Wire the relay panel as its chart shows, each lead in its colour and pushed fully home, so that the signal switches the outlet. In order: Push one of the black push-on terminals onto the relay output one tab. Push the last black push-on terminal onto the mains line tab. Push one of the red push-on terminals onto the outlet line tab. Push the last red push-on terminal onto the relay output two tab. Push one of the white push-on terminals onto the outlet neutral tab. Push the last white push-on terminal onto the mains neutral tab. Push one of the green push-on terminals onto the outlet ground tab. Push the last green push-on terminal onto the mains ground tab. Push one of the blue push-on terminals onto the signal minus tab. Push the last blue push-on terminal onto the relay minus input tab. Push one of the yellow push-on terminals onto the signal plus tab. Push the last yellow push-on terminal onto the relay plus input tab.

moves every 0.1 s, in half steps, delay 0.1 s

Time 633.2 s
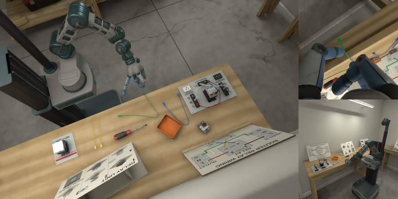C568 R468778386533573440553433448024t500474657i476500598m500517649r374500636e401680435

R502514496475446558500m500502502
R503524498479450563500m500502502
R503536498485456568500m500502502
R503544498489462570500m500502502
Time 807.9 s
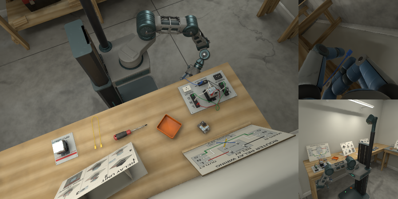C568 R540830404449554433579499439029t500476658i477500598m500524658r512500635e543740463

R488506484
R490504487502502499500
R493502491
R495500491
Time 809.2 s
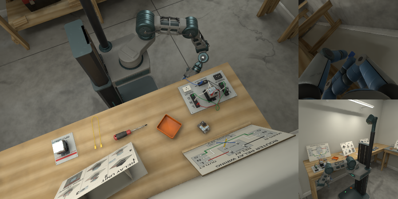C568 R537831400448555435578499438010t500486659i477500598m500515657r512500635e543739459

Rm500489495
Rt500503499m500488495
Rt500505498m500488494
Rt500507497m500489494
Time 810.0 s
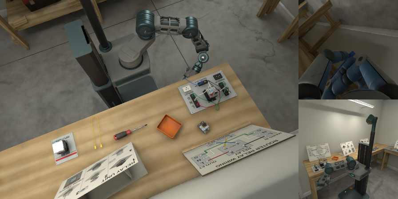C568 R537831400448555435578499437000t500489658i477500598m500507654r512500635e543739459

hold
R501498504502498503500
R503496513505496509500
R506494521508494514500
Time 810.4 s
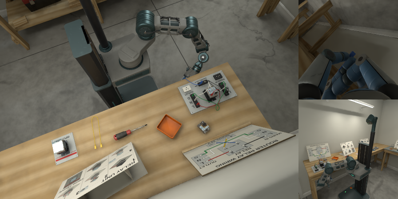C568 R537831400448555435579501438000t500490657i477500598m500509655r512500635e543739459

R507490525511492514500
R502486529512488516500
R498480530514482514500
R495474532515478509500
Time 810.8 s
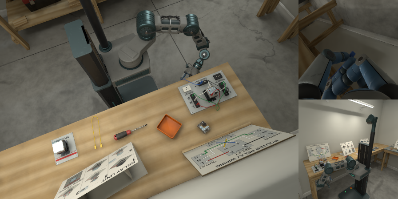C568 R538828406447555435582515445000t500490657i477500598m500509655r512500635e544737462

R489468532514476504500
R488468530512474503500
R489472524511478501500
R491480517508484501500e472466517
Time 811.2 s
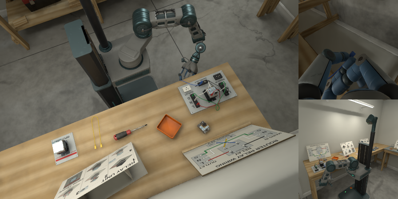C568 R536822412457560432590522463000t500490657i477500598m500509655r512500635e539726469

R495488509504490502500
hold
hold
R500500500
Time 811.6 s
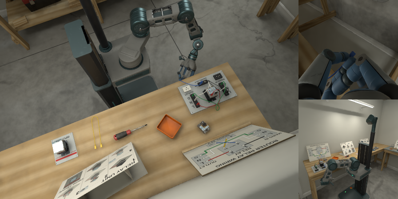C568 R535820414461561431592524469000t500490657i477500598m500509655r512500635e535721472

hold
R500498500
R498488501502496499500
R494474505505490496500
R487452510507480492500
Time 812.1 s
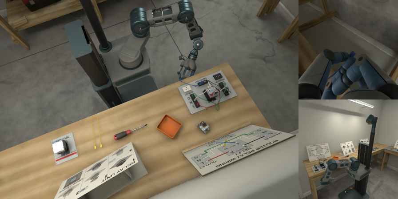C568 R535819414462561431592524470000t500490657i477500598m500509655r512500635e534719472

R483434511508474491500
R480422513507468489500
R480418513507466489500
R480416513504466489500
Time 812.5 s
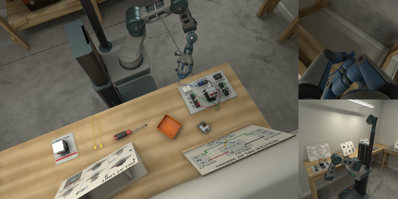C568 R532805417482568429598518492000t500490657i477500598m500509655r512500635e518696475

R480416511501468489500
R482416507500472490500
R484416502500476490500e401430497
R490416497498482491500
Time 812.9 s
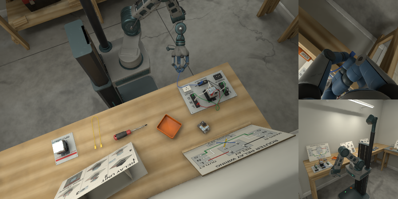C568 R529789419502570428599510512000t500491657i477500598m500509655r512500635e503682476

R491414495498486491500
R492414493498486491500
R494416492498486491500
R496420488497488492500e410470490
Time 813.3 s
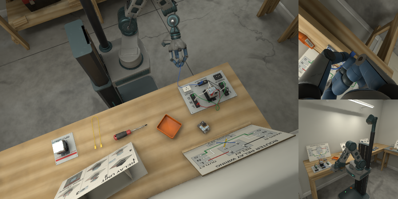C568 R528771418516569429597503525000t500491657i477500598m500509655r512500635e482669474

R505426483497492492500e424480489
R517436474494494492500
R531446465491496495500
R539454459488500494500
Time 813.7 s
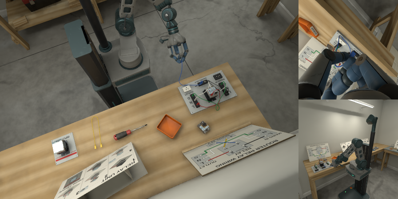C568 R529755414525566429595498532000t500491657i477500598m500509655r512500635e467664471

R541456455488500494500
R542462454488500497500
R545470454488500497500
R548482457490500497500
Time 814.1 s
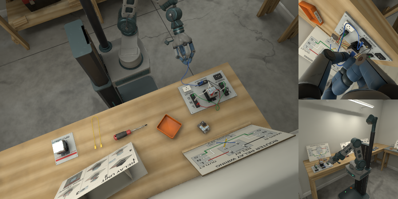C568 R537746405527559424595498533000t500491657i477500598m500509655r512500635e471664470

R547492460492500499500
R549500461493500501500
R550504463494500502500
R550506463494500502500
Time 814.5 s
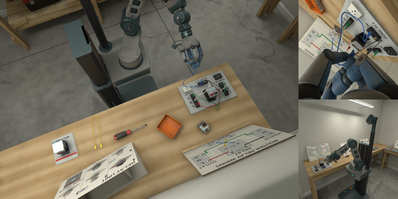C568 R547743396527554420595500532000t500491657i477500598m500509655r512500635e481666467

R548508464494498502500
R548508464496498501500
R547506463496500501500
R541510465496500501500
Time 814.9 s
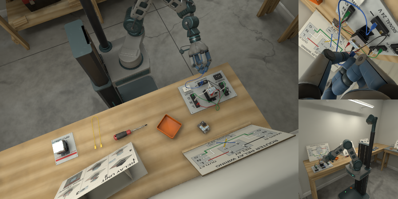C568 R558745388526552418595503532000t500491657i477500598m500509655r512500635e493669464

R536514469e538522483
R528516470497498500500
R522518473
R519518475
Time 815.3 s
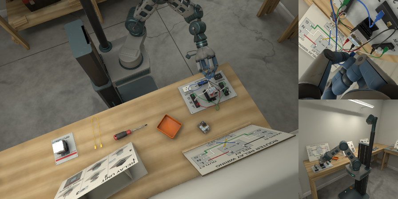C568 R565747381525550417595505532000t500491657i477500598m500509655r512500635e502674460

R517516476
R512512483
R507508489
R503504495
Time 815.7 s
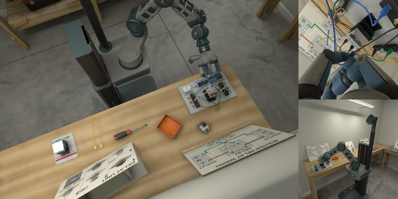C568 R569751376526550417595505532000t500491657i477500598m500509655r512500635e507676457

hold
hold
hold
R499506498499496498500
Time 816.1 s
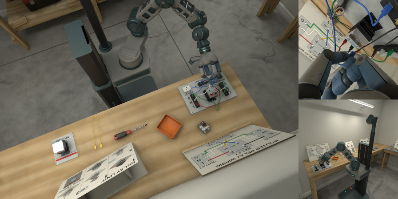C568 R569751376526550417594505533000t500491657i477500598m500509655r512500635e507676456

R500512497498492497500
R500516497
R503514500
R501512502
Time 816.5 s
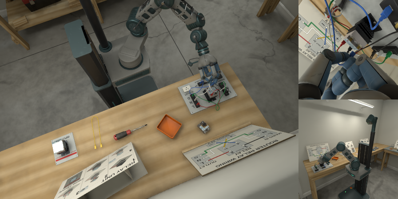C568 R570754375530548418593504536000t500491657i477500598m500509655r512500635e507677455

R500510500
R500508500
R500506500
R500504500
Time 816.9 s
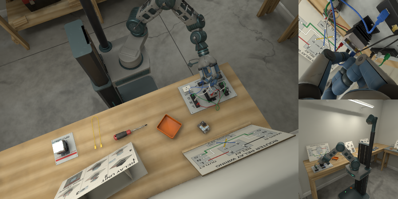C568 R570756375530548418593504536000t500491657i477500598m500509655r512500635e508678455

hold
hold
hold
hold
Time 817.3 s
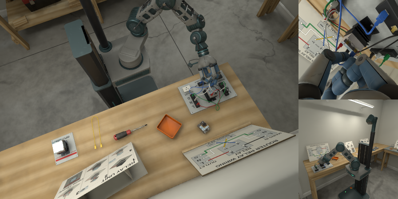C568 R570756375530548418593504536000t500491657i477500598m500509655r512500635e508678455

hold
hold
hold
hold
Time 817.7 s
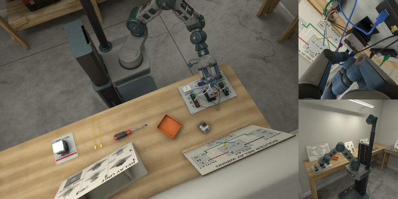C568 R570756375530548418593504536000t500491657i477500598m500509655r512500635e508678455

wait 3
R502502499
hold
R500504500
R500506500
R500506500
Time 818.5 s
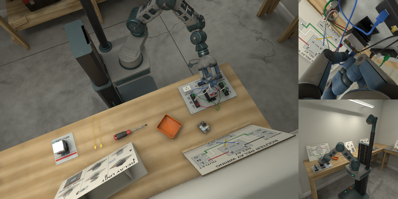C568 R570756375530548418593504536000t500491657i477500598m500509655r512500635e509678455

R500508500
hold
Rt500500501
R500506500
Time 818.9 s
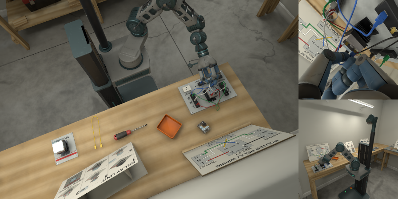C568 R570757375530548417593504536000t500491657i477500598m500509655r512500635e509678455

Rt500500501
Rt500504499
Rt500507497
R500506500495504504500t500510495
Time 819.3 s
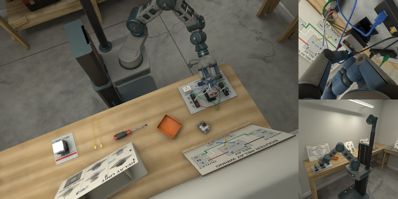C568 R570757375530548417593504536001t500487660i477500598m500507654r512500635e509678455

R504508502489508512500
R505508503487510513500
R503510500t500504497
R502510499t500506495
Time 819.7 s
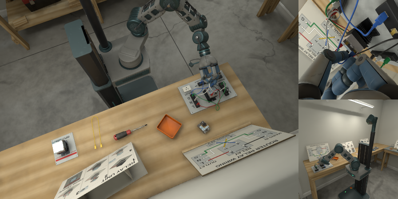C568 R570757376524544413594511531000t500488659i477500598m500507654r512500635e514682456

R499514498t500509494
R499516498t500512493
R499520498t500515493
R500520497t500518492
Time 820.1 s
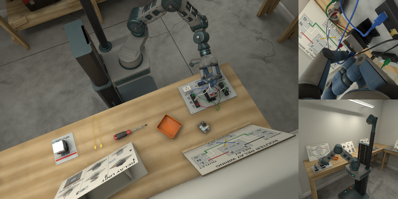C568 R570758376523543413595511530000t500487658i477500598m500506653r512500635e515683457

R500518497
hold
R502512499501500502500
hold
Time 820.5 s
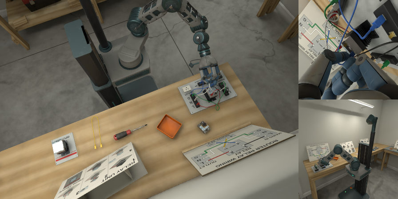C568 R570759376523543412595512530000t500490658i477500598m500509654r512500635e516684457

R502512499
R502514499
R502516499
hold
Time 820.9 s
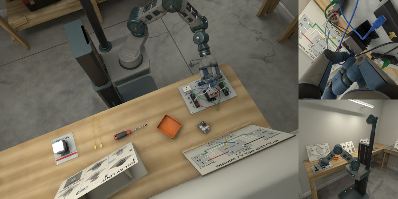C568 R570759376522542412595512530000t500490658i477500598m500509654r512500635e516684457

R502516499
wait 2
R502510499
R502504499
R502502499
R502500499
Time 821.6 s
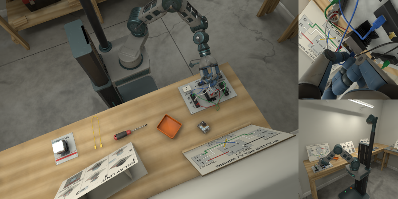C568 R570759376522543412595512530000t500490658i477500598m500509655r512500635e516684457

R502498499
hold
R502498499
hold
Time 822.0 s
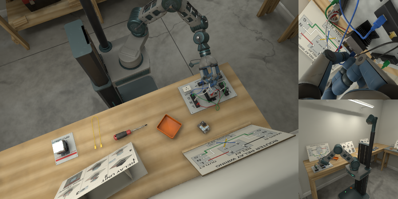C568 R570759376522544413595512530000t500491658i477500598m500509655r512500635e515683456

hold
hold
R503500500
hold
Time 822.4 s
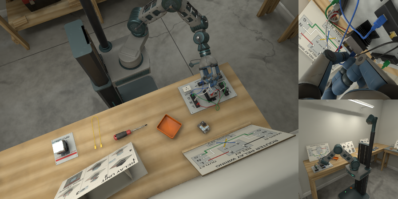C568 R570758375522544413595512530000t500491658i477500598m500509655r512500635e515683456

hold
Rt500490500m500506500
Rt500491499
R500502500t500491499m500506500
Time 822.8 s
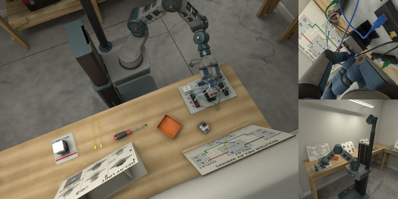C568 R570759375522543413595512530001t500490658i477500598m500510655r512500635e516683456

Rt500494500m500507501
Rt500500501m500503502
R500500500t500503501m500501502
Rm500499502
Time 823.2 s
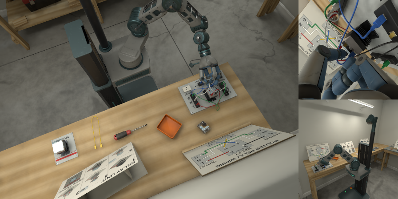C568 R570759375522543413595512530018t500480657i477500598m500517655r512500635e516683456

hold
hold
R498498504
R497496510
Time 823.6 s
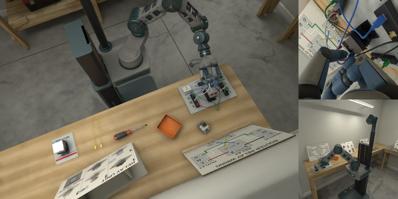C568 R570759376522543413595512530013t500484658i477500598m500516657r512500635e516683456

R495492517
R495488522
R492482529
R492476535
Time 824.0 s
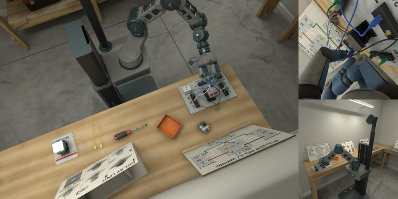C568 R569757379522543413595512530013t500484658i477500598m500516657r512500635e514682459

R489468537506502501500
R485464535513502500500
R478460530527504502500
R473454524540508502500
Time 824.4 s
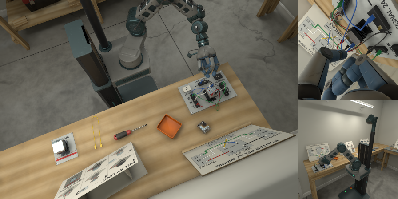C568 R566750387522549416595510530013t500484658i477500598m500516657r512500635e507677463

R471452521551512503500
R469452519558512505500
R470452516558512505500
R471456515553512506500
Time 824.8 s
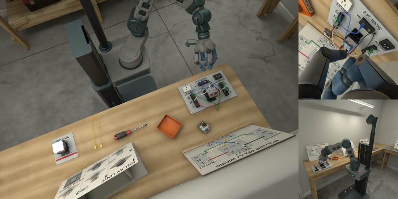C568 R560741393514576437597502525013t500484658i477500598m500516657r512500635e494667461

R479466512541510506500
R488478507527506504500
R494490502514502502500
hold
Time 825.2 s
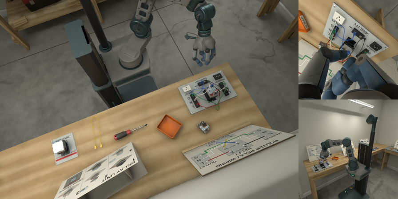C568 R556735396509590457598500520013t500484658i477500598m500516657r512500635e491664458

R499500498
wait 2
Rr491500508
Rr488500510
Rr488500510
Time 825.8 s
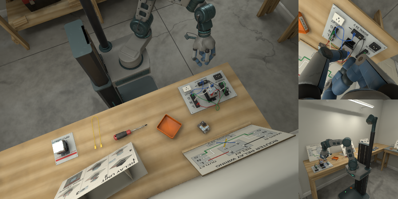C568 R555735396509590458598499520013t500484658i477500598m500516657r511500636e490664457

Rr487500509
Rr487500509
Rr486500508
Rr486500507
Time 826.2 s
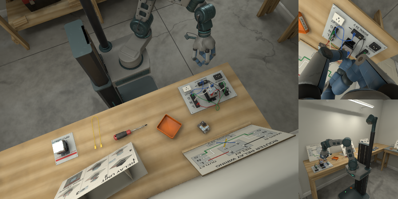C568 R555735395509590458598499520013t500484658i477500598m500516657r496500648e490664457

Rr485500507
Rr485500506
Rr485500505
Rr484500505
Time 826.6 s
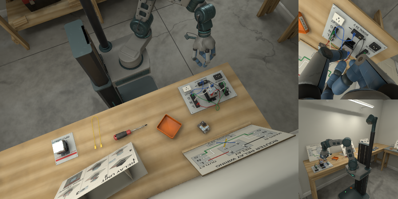C568 R555735395509590458598499520013t500484658i477500598m500516657r479500657e490664457

Rr484500504
Rr484500503
Rr484500502 B499500500
Rr483500501 B493500500
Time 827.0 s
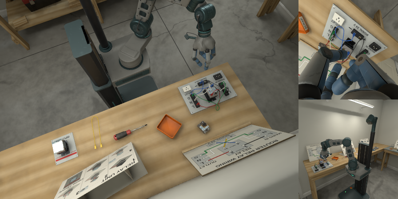C568 R555735395509590458598499520013t500484658i477500598m500516657r461500662e490664457

Rr483500501 B485500500
Rr483500500 B477500499
Rr483500499 B469500499
Rr483500498 B462500499
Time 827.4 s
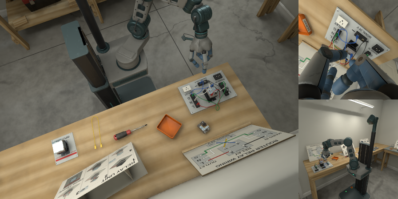C568 R550735393509590458598500520013t500484658i477500598m500516657r442500663e485664455

Rr483500497 B456500499
Rr483500496 B450500499
Rr484500496 B445500498
Rr484500495 B440500498
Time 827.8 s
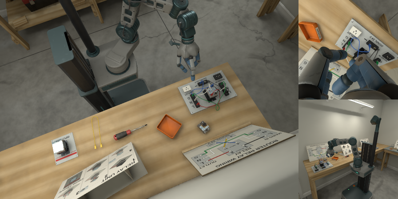C568 R532735386509590458598500519013t500484658i477500598m500516657r422500661e467664448

Rr484500494 B436500498
Rr484500493 B433500498
Rr485500492 B431500498
Rr485500492 B430500498
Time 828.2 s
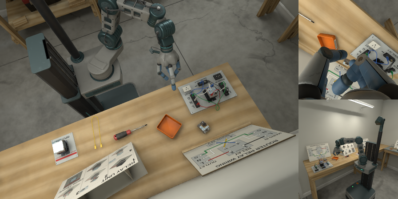C568 R506735375508590458598500519013t500484658i477500598m500516657r403500655e442664437

Rr485500491 B430500498
Rr487500491 B431500498
Rr489500492 B433500498
Rr492500494 B436500498
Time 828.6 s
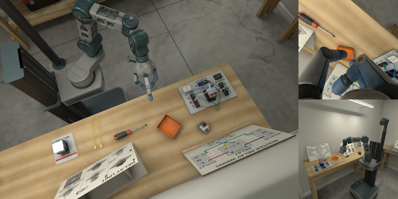C568 R477735363508590458598499518013t500484658i477500598m500516657r386500645e413664425

B439500499
Rr496500497 B443500499
Rr496500497 B448500499
Rr496500497 B454500499
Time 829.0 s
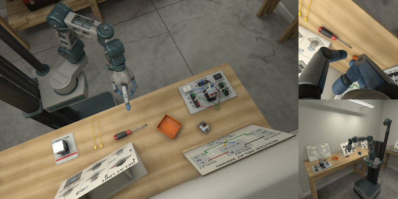C568 R451735352508590458598499518013t500484658i477500598m500516657r379500640e388664415

Rr496500497 B461500499
B468500499
B475500499
B482500499
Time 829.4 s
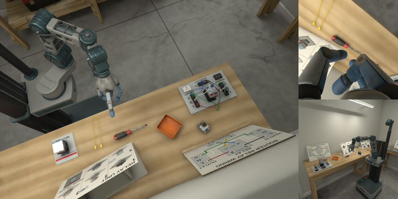C568 R434735346508590458598499518013t500484658i477500598m500516657r374500636e371664409

B490500500
hold
hold
hold
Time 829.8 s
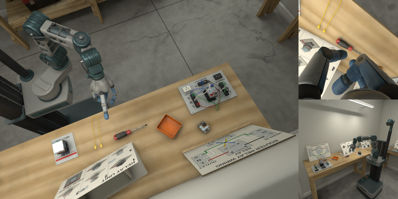C568 R430735344508590458598499517013t500484658i477500598m500516657r374500636e366664407

hold
hold
R500502500500502500500
R499502496503508498500
